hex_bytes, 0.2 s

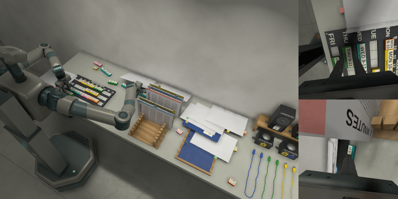R -43 1320 1162, 28 81 52, -38 59 -72, 0. L -681 1332 1161, 0 100 0, 48 0 88, 35. Base. Camera 1387, 1 77 63, 100 -2 0

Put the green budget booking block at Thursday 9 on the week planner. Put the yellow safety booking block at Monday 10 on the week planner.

800800800800800800FFF7FF803817800800800FFC800800800
